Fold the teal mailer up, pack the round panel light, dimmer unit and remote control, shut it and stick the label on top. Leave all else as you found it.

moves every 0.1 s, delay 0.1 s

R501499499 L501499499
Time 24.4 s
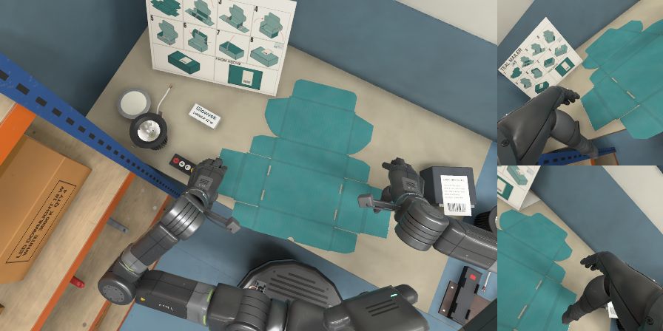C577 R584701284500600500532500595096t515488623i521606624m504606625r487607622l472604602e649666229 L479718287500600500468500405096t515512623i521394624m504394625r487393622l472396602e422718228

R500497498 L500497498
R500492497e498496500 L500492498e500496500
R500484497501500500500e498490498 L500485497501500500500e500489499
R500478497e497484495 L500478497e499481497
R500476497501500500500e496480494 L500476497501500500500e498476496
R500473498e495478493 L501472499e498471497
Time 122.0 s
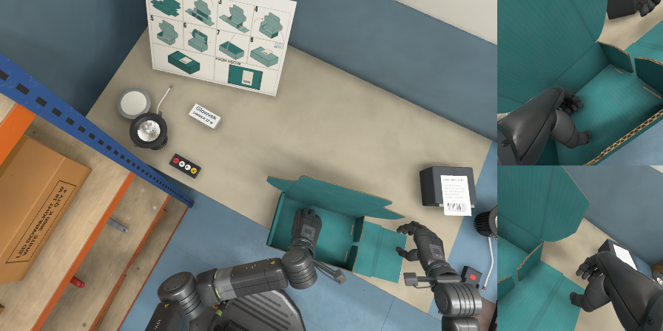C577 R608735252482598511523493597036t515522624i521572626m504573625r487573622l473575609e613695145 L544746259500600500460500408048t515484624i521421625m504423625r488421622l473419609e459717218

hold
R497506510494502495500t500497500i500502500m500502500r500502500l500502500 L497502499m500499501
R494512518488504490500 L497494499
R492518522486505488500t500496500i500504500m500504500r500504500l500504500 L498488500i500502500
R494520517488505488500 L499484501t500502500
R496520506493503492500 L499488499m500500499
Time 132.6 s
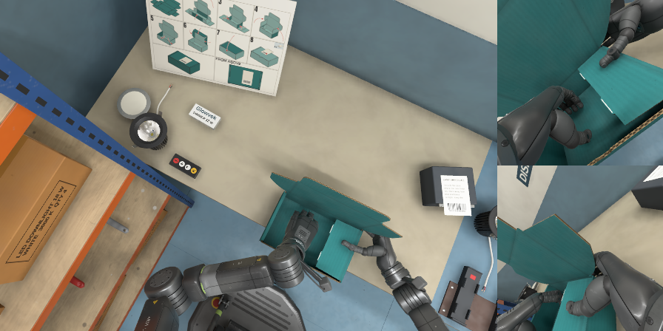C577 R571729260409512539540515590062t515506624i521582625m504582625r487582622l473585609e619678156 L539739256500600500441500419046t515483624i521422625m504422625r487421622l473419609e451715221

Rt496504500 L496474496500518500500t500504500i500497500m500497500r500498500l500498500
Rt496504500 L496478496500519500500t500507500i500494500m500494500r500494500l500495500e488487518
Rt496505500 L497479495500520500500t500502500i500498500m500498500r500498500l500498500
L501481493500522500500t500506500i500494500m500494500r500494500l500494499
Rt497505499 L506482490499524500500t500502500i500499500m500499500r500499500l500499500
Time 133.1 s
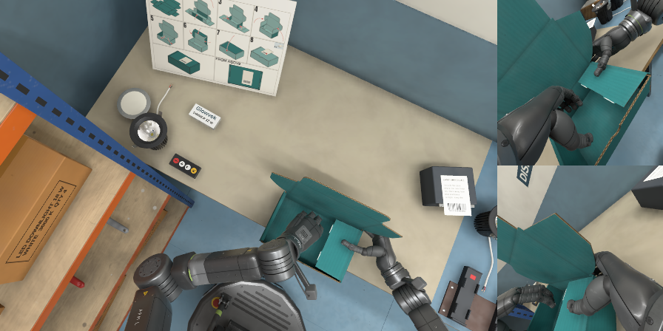C577 R571729259409512539540515590059t514508624i521582625m504582625r487582622l473585609e619678156 L538727254499600500419500442059t515490624i521416625m504416625r487415622l472413609e446709229

Rt497505499 L514486486499526501500t500505500i500495500m500495500r500495500l501498500
Rt498505499 L523490482499527501500t500502500i500499500m500499500r500499500l500499500
Rt498505500 L530494479500528502500t500503500i500497500m500497500r500497500l500498499
L533496478500528502500l500498499
L533496478499528502500t500502500i500498500m500498500r500498500l500497499
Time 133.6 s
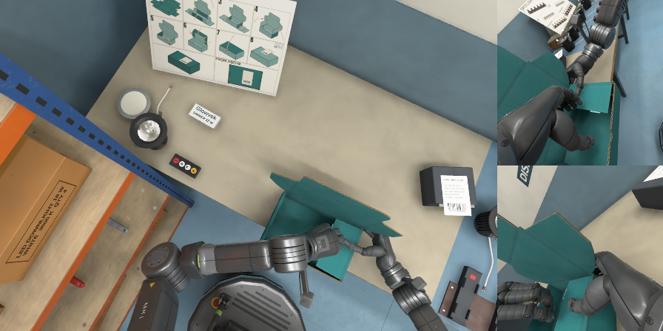C577 R571729259409512539540514590056t514511624i521582625m504582625r487582622l473585609e619678156 L548722246497600501401497485068t515495624i521412625m504412625r487411622l473412609e452704236

L532497478499528501500
L527498478499528500500
L521500479499528498500
Rt498502500 L514501481499527497500
L509503483499524496500
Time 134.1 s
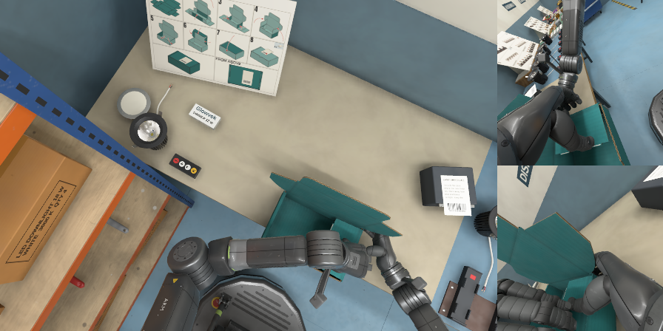C577 R571729259409512539540514590055t515512624i521582625m504582625r487582622l473585609e619678156 L561722236497600501406496533071t515496624i521410625m504410625r487410622l473408608e468699239

L504502489499515497500
hold
Rt498501500
hold
hold
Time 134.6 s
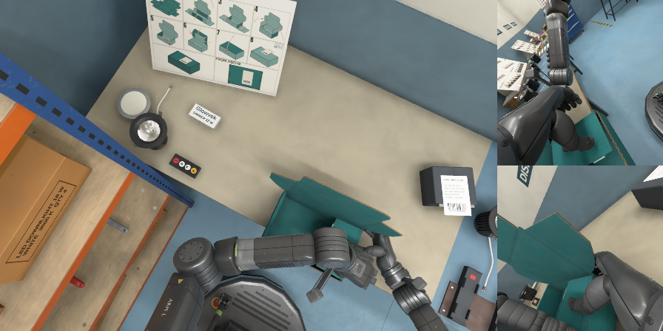C577 R571729259409512539540514590055t515512625i521582625m504582625r487582622l473585609e619678156 L563723232500600500413500549071t515496624i521410625m504410625r487410622l473408608e471698239

hold
hold
L498499499
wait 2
L499499499
Rt497501499
hold
L500504500
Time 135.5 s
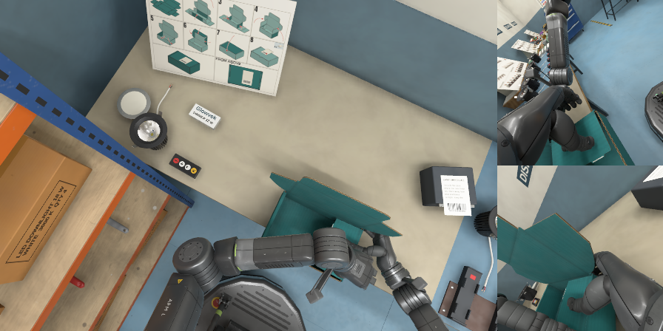C577 R571729259409512539540515590056t515512624i521582625m504582625r487582622l473585609e619678156 L563723232500600500413500549071t515496624i521410625m504410625r487410622l473408608e471698239

Rt497501500 L500513500
L500522500500499500500
L500526500
Rt498500500 L500524501
Rt501499500 L499519501
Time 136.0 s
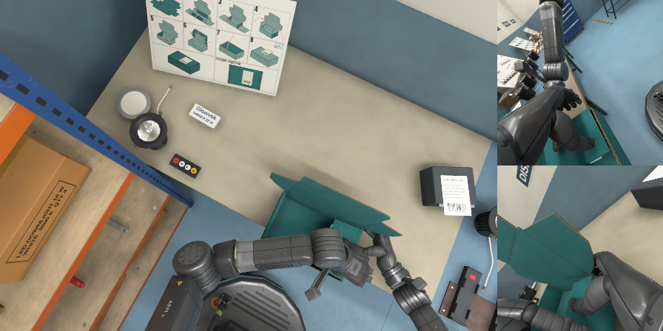C577 R571730259409512539540514590055t513512624i521582625m504582625r487582622l473585609e619678156 L564731232499600500412499548071t515496624i521410625m504410625r487410622l473408608e470700237

Rt502499500 L498513502t500497500i500502500m500501500r500503500l500502501
L496508502t500491500i500505500m500502500
Rt502500500 L495505502t500491500r500506500l500506501
L495503502t500491500i500504500m500503500r500505500l500506500
L496503502t500493500i500504500m500504500r500506500l500506500
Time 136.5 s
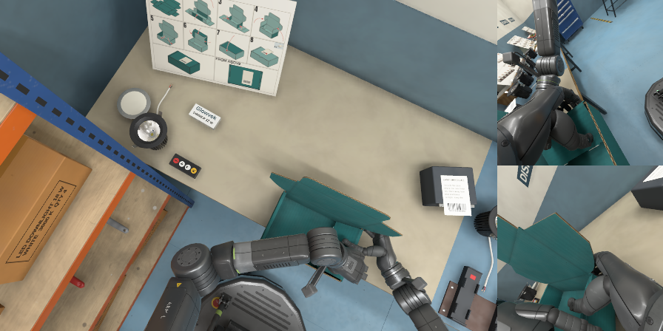C577 R571730259409512539540514590056t515512624i521582625m504582625r487582622l473585609e619678156 L563737233499600500412499548061t515489624i521415625m504412625r487414622l473413610e469702235

R499499500500500499500 L497504501t500494500i500504500m500505500r500505500l500504500
Rt500499500r500501500l500501500 L498505500t500495500i500504500m500504500r500505500l500504500
R499498500 L500505499t500495500i500504500m500504500r500505500l500504500
R500497500500499499500i500501500m500501500 L501506499t500496500i500504500m500504500r500504500l500504500
L502507498t500496500i500504500m500504500r500504500l500503500
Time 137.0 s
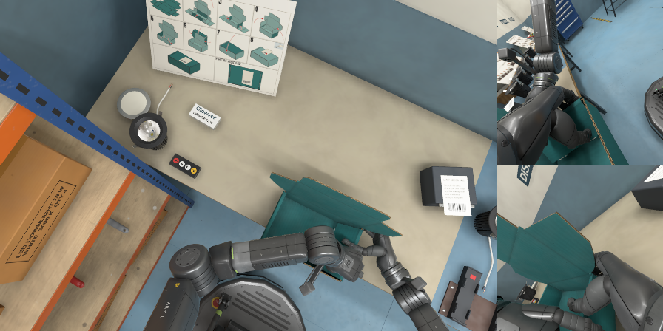C577 R571729259409513539540514590056t515511624i521582625m504582625r487583621l473586609e619678156 L562739234499600500412499548047t515482624i521421625m504418625r487422622l473420609e468703235

L502507498t500496500i500504500m500504500r500503500l500503500
R499499499 L502506498t500495500i500503500m500503500r500503500l500503500
L501504498i500503500m500503500r500503500l500503500
L501502499t500495500i500503500m500503500r500503500l500503500
R499498500500499499500 L501501499i500503500m500503500r500503500l500503500
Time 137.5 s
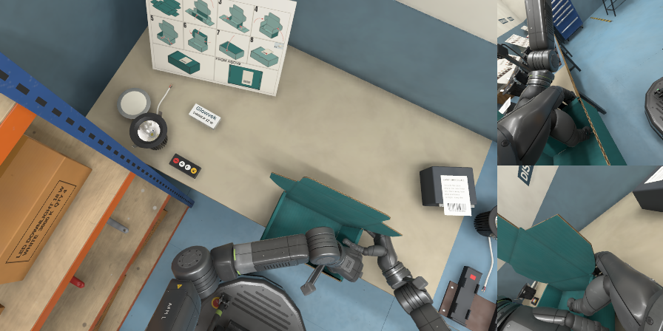C577 R572729259409513538540514591057t515511624i521583625m504583625r487583621l473586609e619677157 L563742233499600500412499548038t515478624i521426625m504423625r487427622l473425609e469704234

L501501499t500495499i500504499m500503500r500502500l500503500
Lt500493499i500505499m500503500l500503500
L500501499t500492498i500505499m500503499r500502500l500503500
R499499499 L501500499t500491499i500505500m500503500
L501500498t500491498i500506499m500503499l500502500
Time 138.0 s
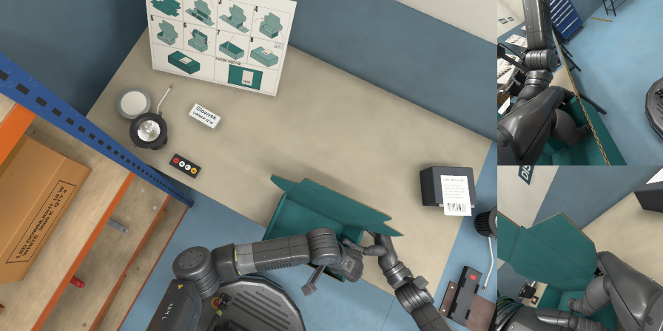C577 R572729259408514537539514591057t515511624i521583625m504583625r487583621l473586609e619677157 L564743233500600500412500548030t515474624i521429625m504428624r488429622l473429609e469704233

Lt501490498i500506499m500503500r500502499
Lt501490498i500508499m500504500r500502499l500502500
Lt501490498m500503500l500502500
Lt501488497i499509499m500504500l500502500
Lt501486496i499510498m500505499l500503500
L500500500t501484495i499511497r500501500
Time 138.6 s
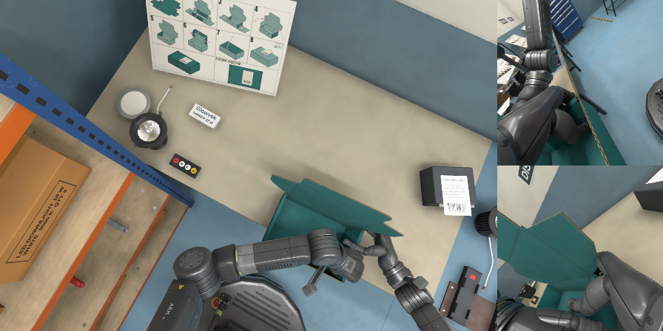C577 R572729259408514537539514591057t515511624i521583625m504583625r487583621l473586609e619677157 L565743232500600500412500548024t515470624i521431625m504431625r488432621l473432609e470704233

Lt502483495i500512497m500506498l500503500
L500500499t502482494i500512497r500501500
Lt502481494r500501500
L500501499t502480493i499513496m501505498r500502500l500502500
Lt502479492m501506498
L500501499t502477492r500502500
L500501499
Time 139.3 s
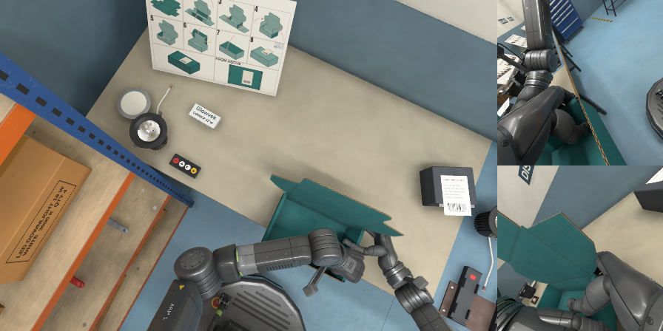C577 R571729259408514537539514591057t515511624i521583625m504583625r487583621l473586609e619677157 L565743232500600500412500548020t515469623i520434625m504434624r488434621l472435610e470704233

Lt502476491i500514496m500506498r500502500
L500502499t503474490i500515496r500503500
hold
L500502499t503472489i500516495m500507498r500503499
L500502499
Lt503471487i499517494r500504499
